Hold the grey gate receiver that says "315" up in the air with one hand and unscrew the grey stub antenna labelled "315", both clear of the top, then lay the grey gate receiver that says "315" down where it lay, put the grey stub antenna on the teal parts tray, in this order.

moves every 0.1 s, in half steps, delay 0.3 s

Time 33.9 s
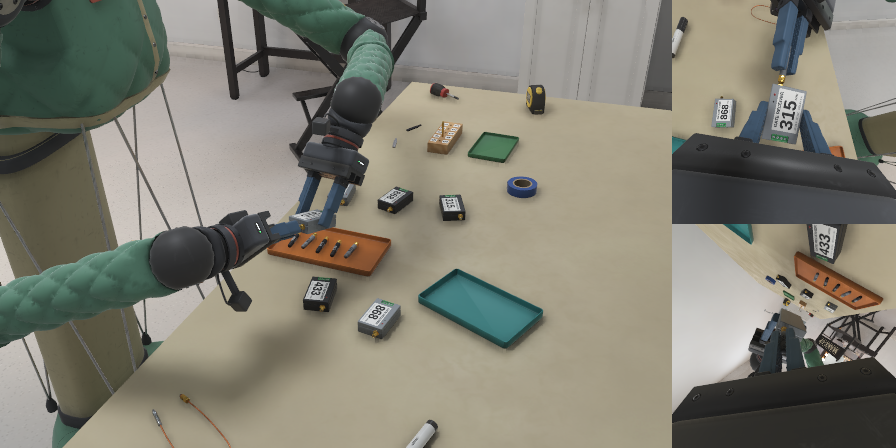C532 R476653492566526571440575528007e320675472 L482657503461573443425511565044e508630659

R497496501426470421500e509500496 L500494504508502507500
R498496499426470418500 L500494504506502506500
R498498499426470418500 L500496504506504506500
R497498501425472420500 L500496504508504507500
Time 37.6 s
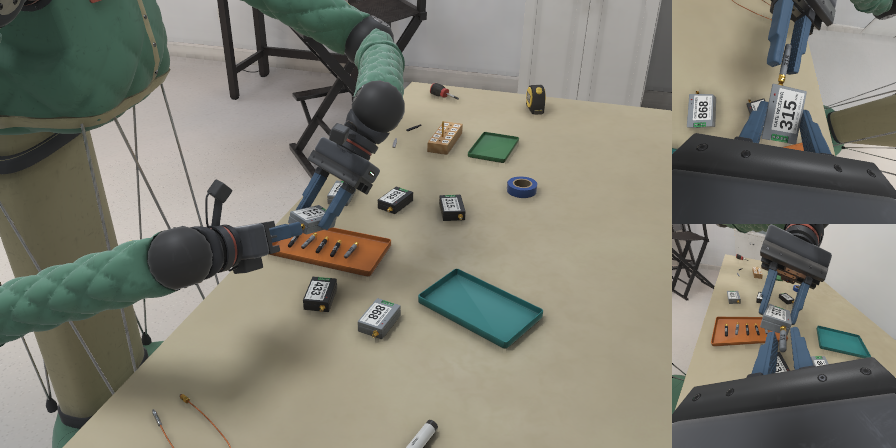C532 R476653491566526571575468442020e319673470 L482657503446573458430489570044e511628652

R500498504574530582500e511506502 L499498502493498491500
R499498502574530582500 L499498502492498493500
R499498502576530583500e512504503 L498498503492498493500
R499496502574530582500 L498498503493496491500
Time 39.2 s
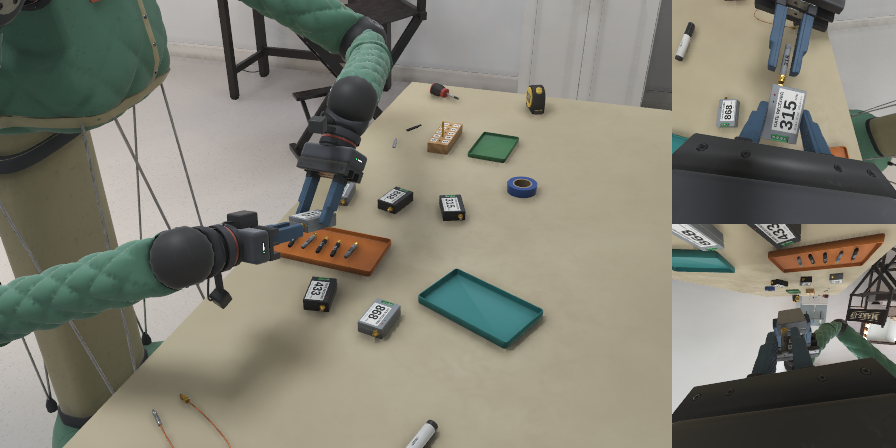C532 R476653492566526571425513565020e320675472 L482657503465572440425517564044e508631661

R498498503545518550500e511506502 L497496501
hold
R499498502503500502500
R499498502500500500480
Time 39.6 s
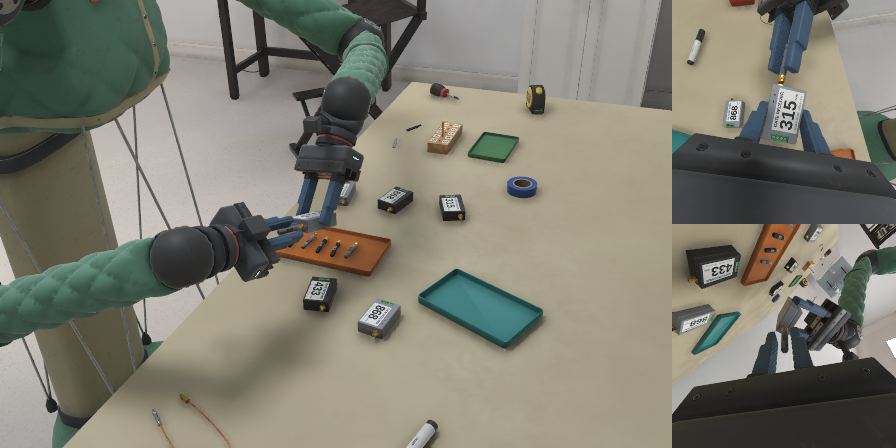C532 R476653492566526570454439565020e321675473 L482658503471571436425524561044e506632663

R499498502500500500500
R498496503
hold
R499498502494498494500
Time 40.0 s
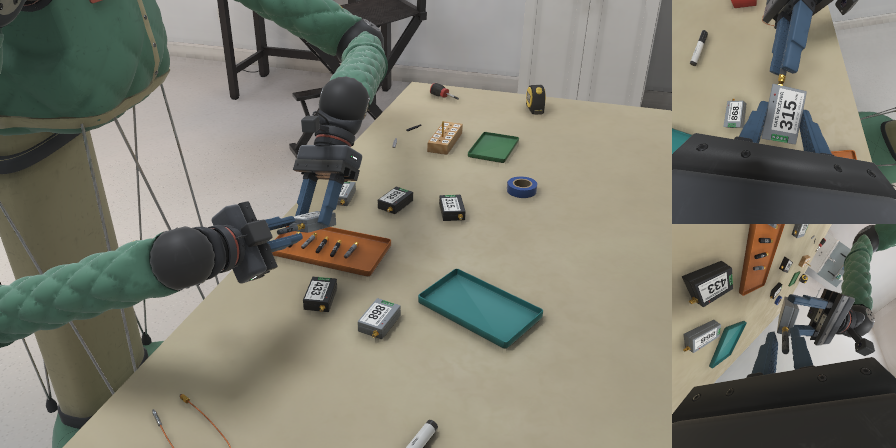C532 R476653492566526571462431561020e321676474 L482658503471571435425525561044e506633663

R499498502468488467500 L498496503502502504500
R499498502440478436500 L498496503506502506500
R499496502428472422500e505498496 L498496503506504506500
R497496501426470418500 L498496503506504506500
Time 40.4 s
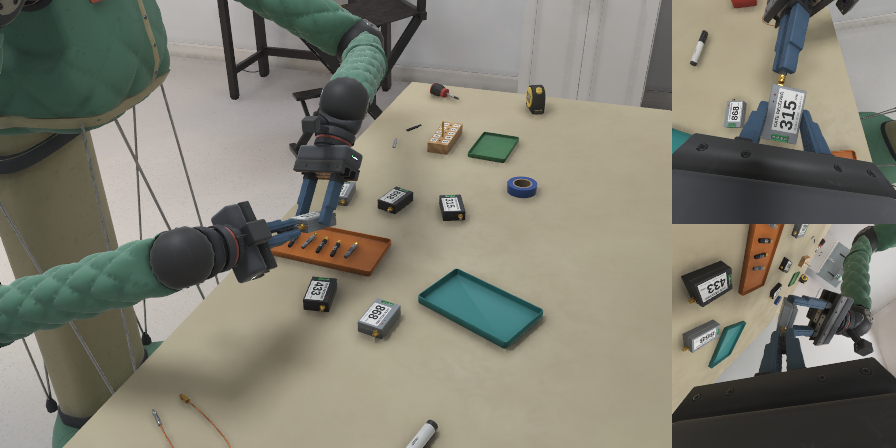C532 R476653492566526571460432562008e321676474 L482658503471570435425525561044e506633663

R497496501425472420500 L498496503508502507500
R497498501425472420500e507502492 L498496503508502507500
R499496502425470420500 L500496504506502506500
R499498502425470420500 L500496504508502507500
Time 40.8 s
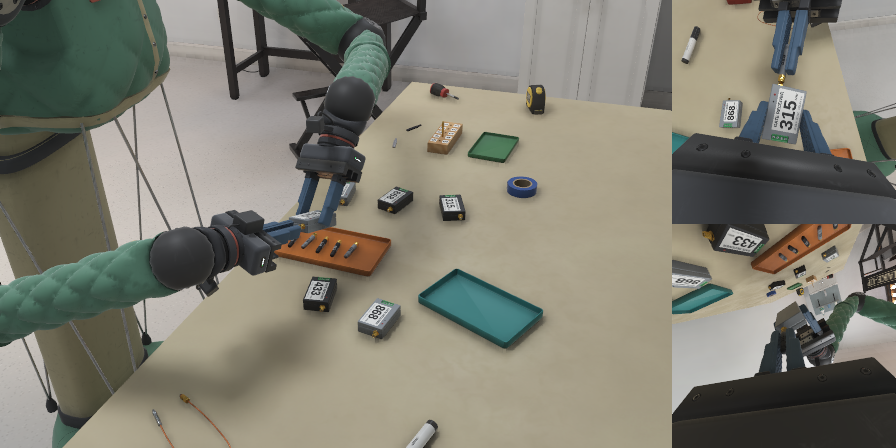C532 R476653492566526571428495569008e321675473 L482657503467572439425519563044e507631661

R497496501426472418500e506498494 L500496504508504507500
R497498501424470417500 L498496503508504507500
R497496501423470419500e508500495 L500496504506502506500
R498496499423470419500 L498496503506502506500
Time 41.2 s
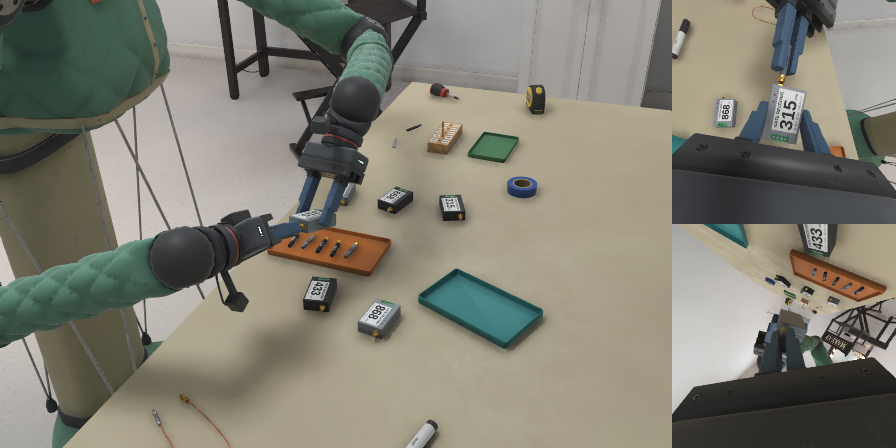C532 R476653492566526571435568535008e320675472 L482657503462573443425512565044e508630659

R497498501426470418500 L500496504508502507500
R497498501426470418500e506500494 L500496504508504507500
R497498501425472420500 L500496504508504507500
R496496500425472420500e508500495 L500496504508502507500
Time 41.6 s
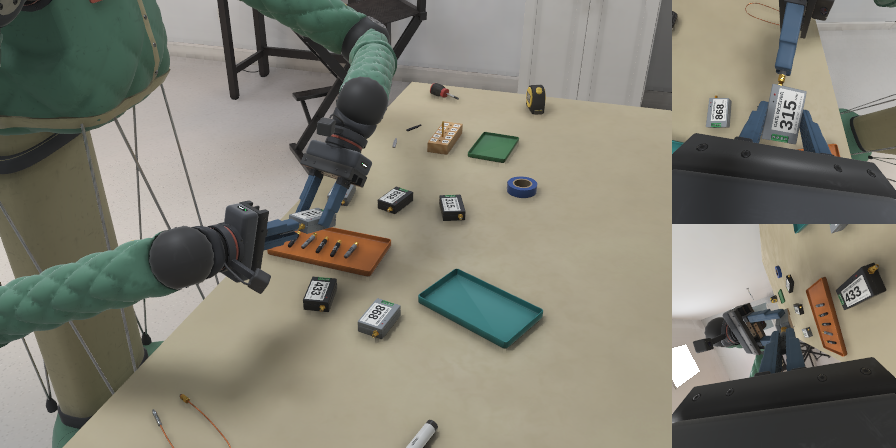C532 R476653492566526571486596477008e320674471 L482657503457573447426505567044e509630657

R496496500424470417500 L500496504508502507500
R498498499425470420500 L500496504506502506500
R498498499425470420500e509500493 L500496504507502504500
R497496498425470420500 L500496504508504507500
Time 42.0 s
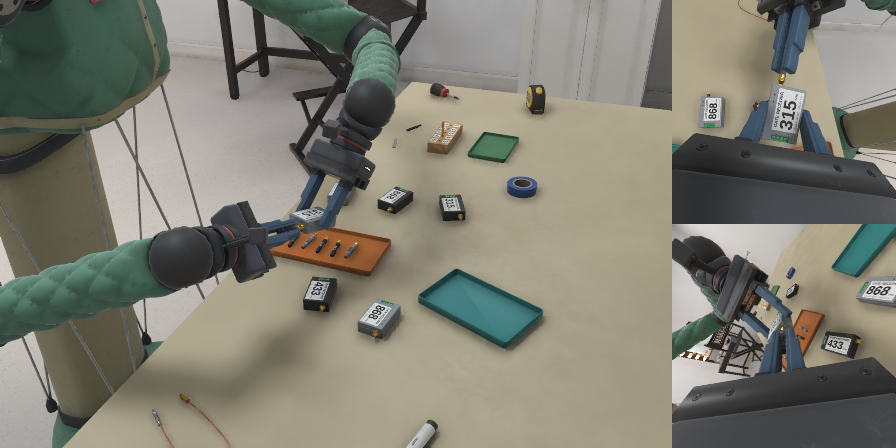C532 R476653492566526571546561435008e320674471 L482657503451573452427497569044e510629655

R496496500423472419500 L500496504508504507500
R497496501425472420500e507500497 L500496504508504507500
R498498499425470420500 L500496507509502505500
R498498499425470420500e509502496 L501496505509502505500
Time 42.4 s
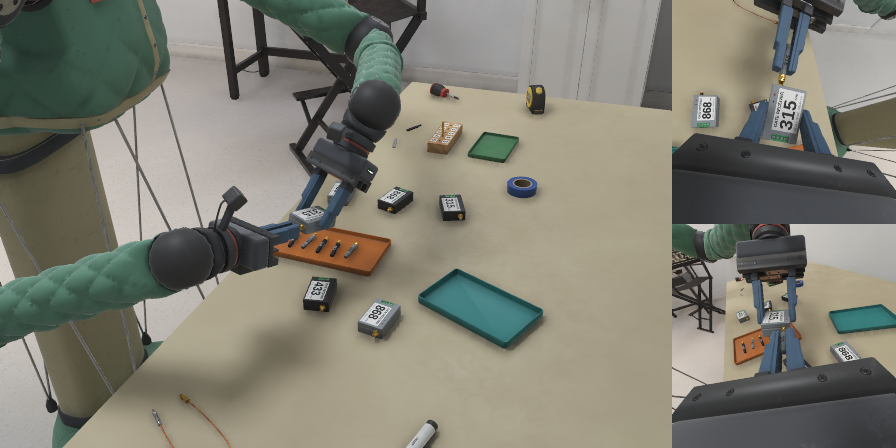C532 R476653492566525571575485436008e320674470 L482657503447573456429490570044e511628652

R497498498425472420500 L500496504508504507500
R497496498423470419500 L500496504508504507500
R497496498425470420500e509500493 L501496505508502507500
R497496498429472424500 L500496507506502506500
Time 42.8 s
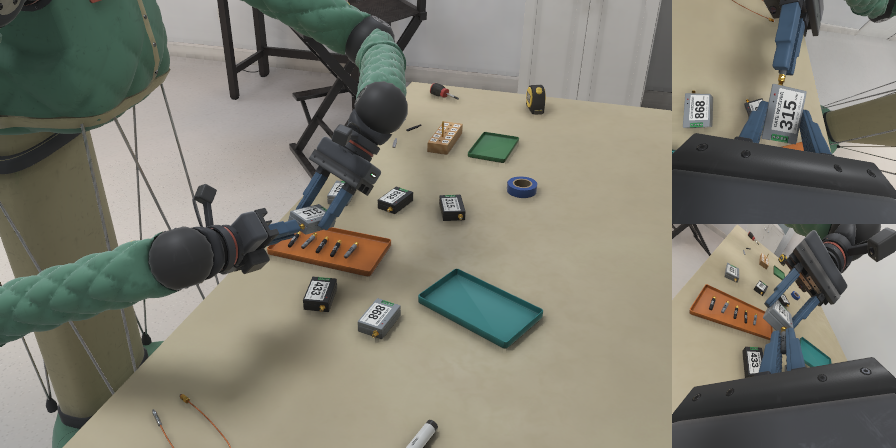C532 R476653492566526571555419478008e319673470 L482656503443572461431483570044e512627650

R496498500456484453500
R497496501484494481500 L498496503502502501500
R498498503498498496500
hold
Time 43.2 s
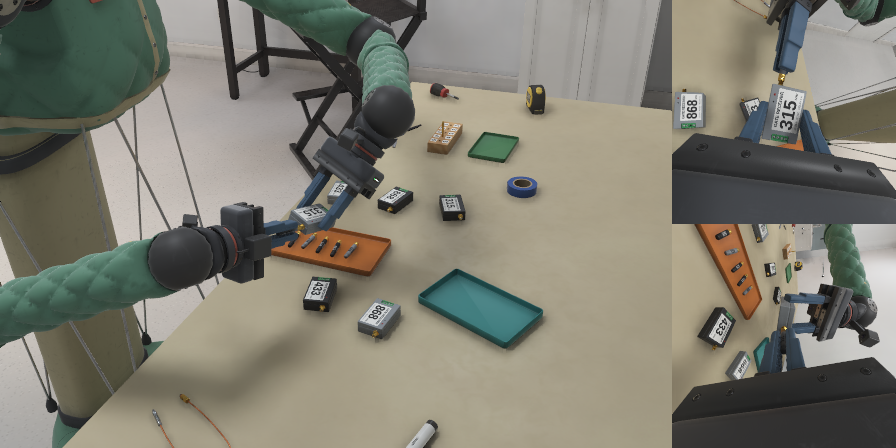C532 R476653491566526571506404529008e319673470 L482656503438570465433476570044e512627648

hold
R489492491
R475486476
R459480459
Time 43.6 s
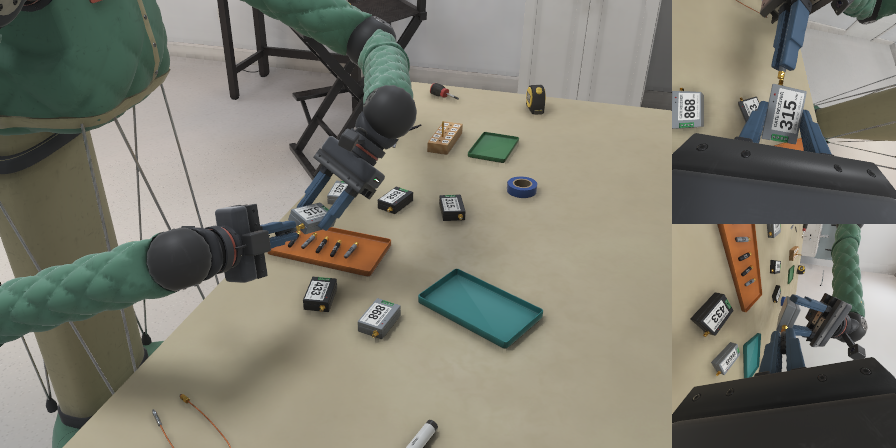C532 R475653491566526571491410542008e319673470 L482656503437571467434475571044e512627647

R452480452 L498498503
R456480457e474484489 L490508505499498495500
R469486470504502505500 L479522511500498488500
R484490488528512531500 L468538518501498479500
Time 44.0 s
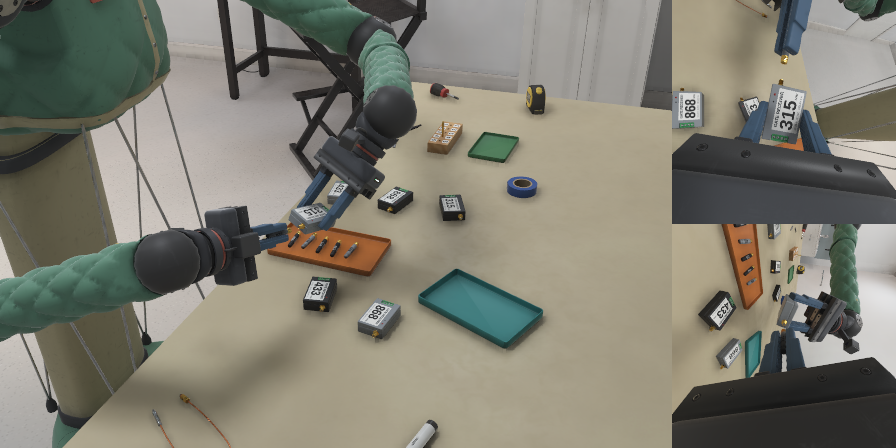C532 R471651486566526571491410542008e315670467 L482656503437570467434475571044e512627647

R495494497554522558500 L459550522502498473500
R498498503566526572500 L452562525502496469500
R499498502570526575500 L451570524501496468500
R499496502568526573500 L454576522501498471500
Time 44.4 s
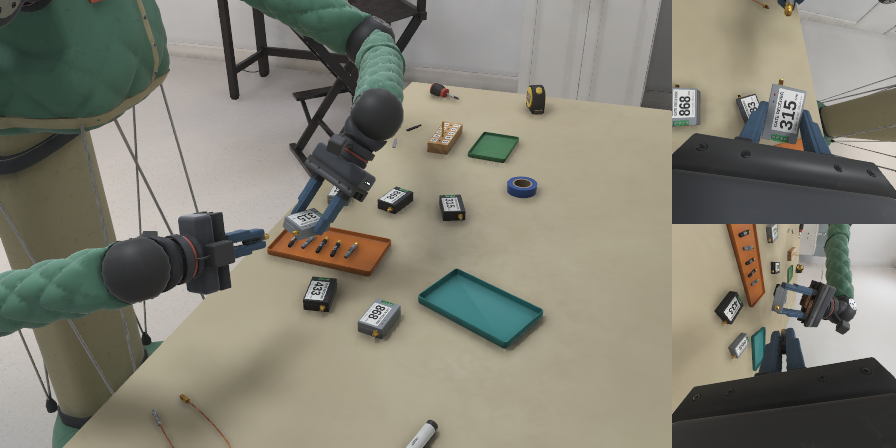C532 R464648479566526570501406534008e309667465 L479661505444575466431481570044e512627650

R499496502568528573500e501486475 L465578516502498478500
R499498502569528576500 L479570511501498487500
R498498503568526573500 L490556508
R498496503569528576500 L498538503499500497500
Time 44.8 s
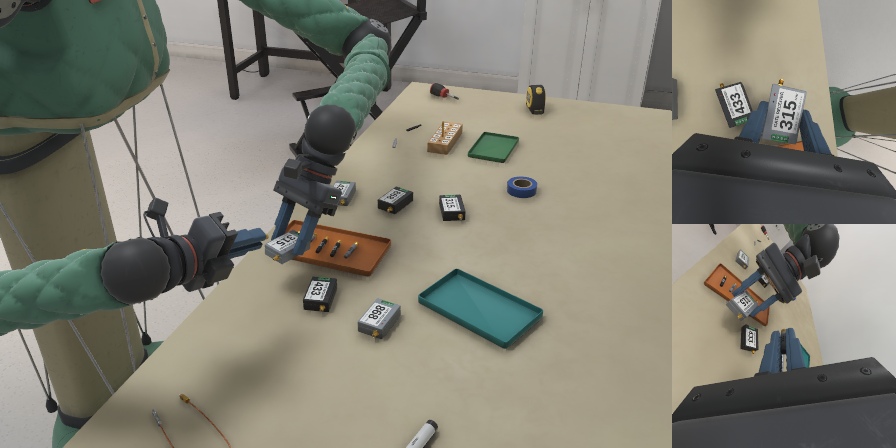C532 R464648479566526571551416483008e307663460 L469676509463586466427496568044e510630652

R499498502563526570500 L498524503500500500522
R499498502540516545500e503490483 L499510502
R498498503516506516500
R498496503503502502500 L499496502
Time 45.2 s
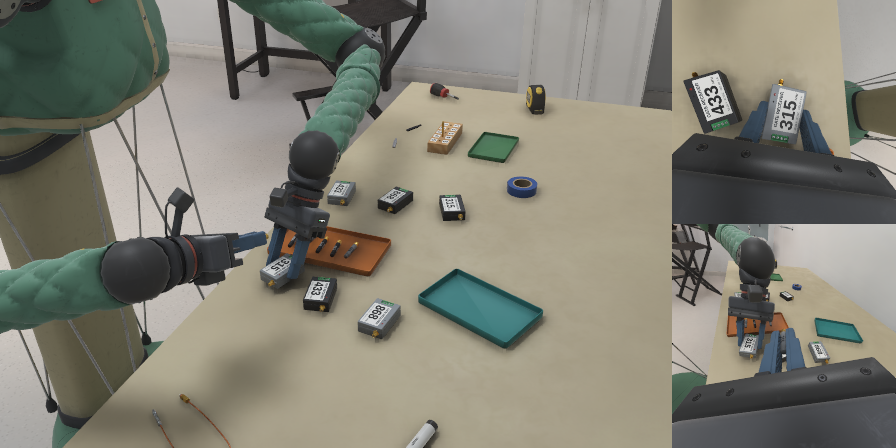C532 R464648479566526571575473440008e305659454 L466689511468588466426500568044e506635653

hold
hold
hold
R519500504499502502500 L503484507
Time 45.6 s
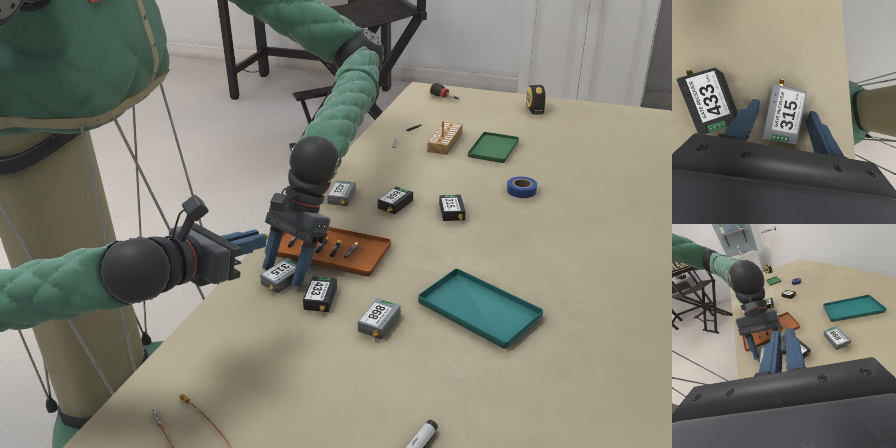C532 R464648479566526571573500432008e304657453 L466690511468588466426499568066e506636653

R544504505497506505500 L510468515
R569508506493510508500 L516448524
R587512506492512509500 L519434530
R601514507492514509500e602522475 L524422538
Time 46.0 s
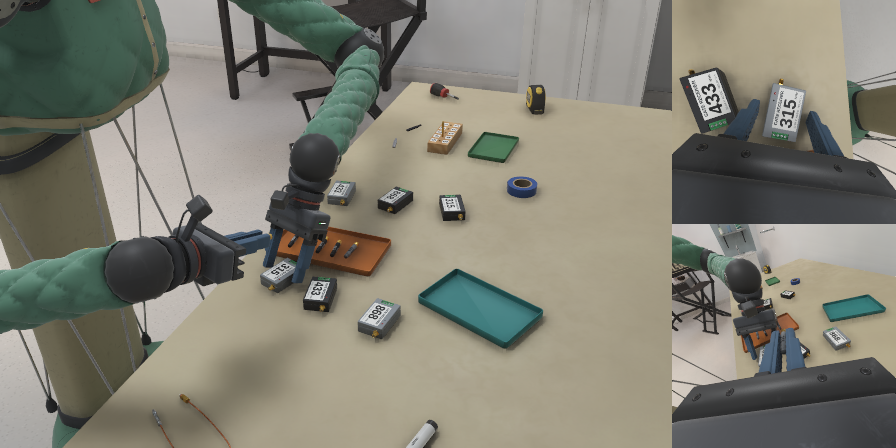C532 R467649479566527570572501431008e306658452 L467688511468588466426500568066e506635654

R605514507491514511500e610526484 L524418542
R601514507489516510500e609526493 L517424545
R604514506489516510500e613526498 L514428543
R601514507492516509500e612524507 L507450535
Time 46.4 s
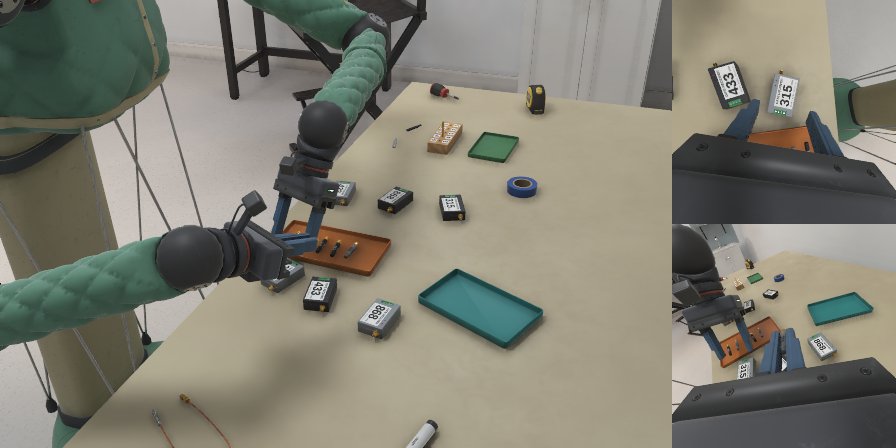C532 R486652480570534563566502425008e322660446 L472675518468588466426500568066e510628660

R604514506491514511500e616522514 L505464522
R605516507491514511500e620522521 L502480513
R604516506491516511500
R601516507491516511500
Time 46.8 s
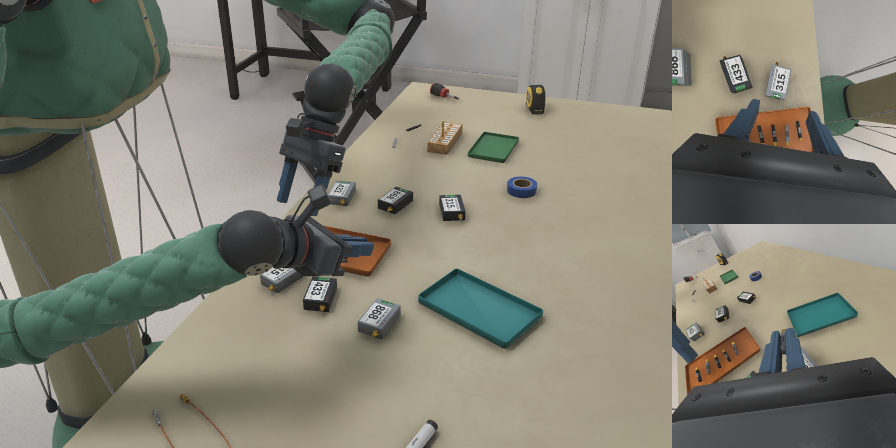C532 R508656480573543553558502418008e343665445 L475662525468588466426500568066e513621667

R603516508491514511500
R597528509492512509500
R591540515493512508500e596512546
R577554519495508504500
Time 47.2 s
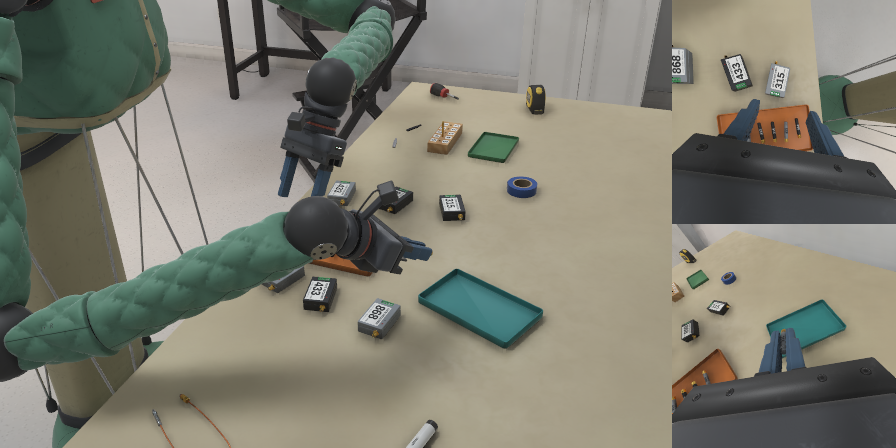C532 R531660481574552542549501413008e367669450 L475661526468588466426500568066e513620669

R562560521496506502500
R541554518
R522538513
R509520508
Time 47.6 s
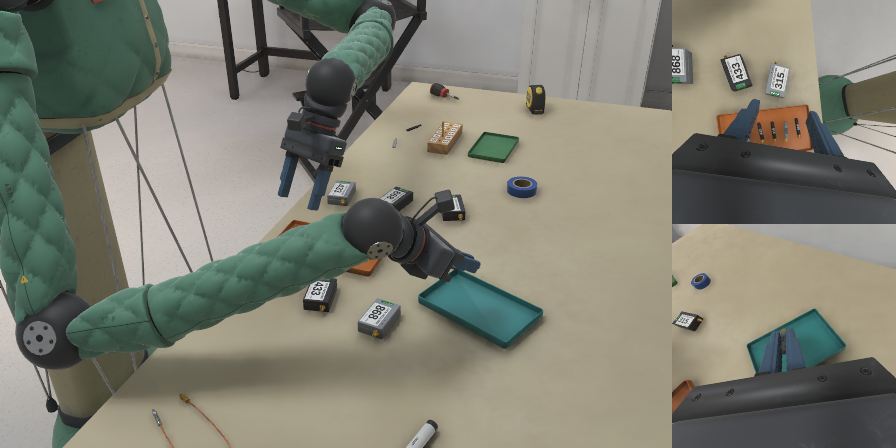C532 R549670484574557535543500410008e385671457 L475661526468588466426499568066e513620669

hold
hold
hold
hold
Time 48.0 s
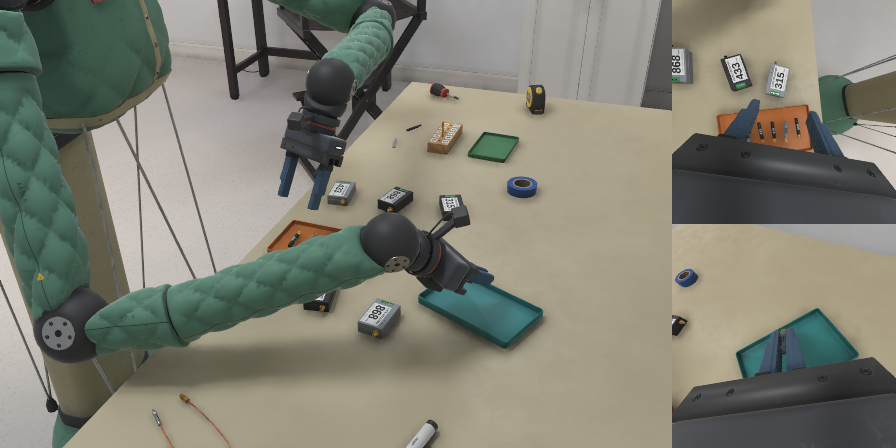C532 R554677486574558534542500409008e390672461 L475661526468588466426500568066e513620669

hold
R498498499
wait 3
R497512501
R497528501
R497540501
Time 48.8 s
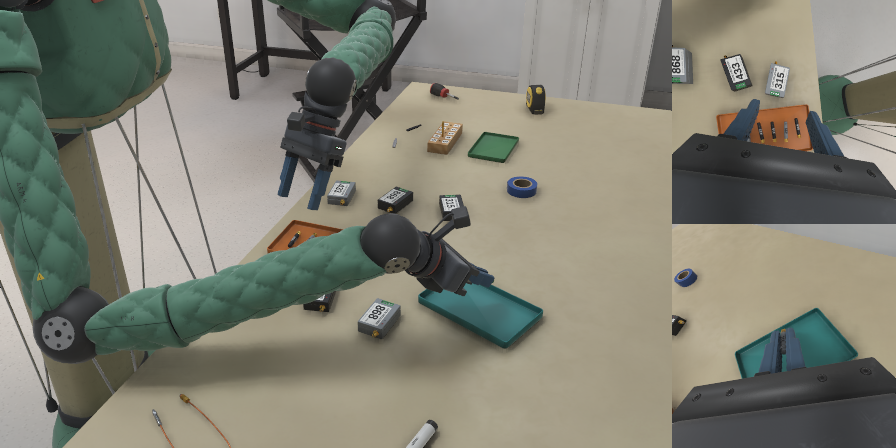C532 R554677486574558534542500409008e390672461 L475661526468588466426500568066e513620669

R499538502
R499532502e505506515
R499520502
R497510501
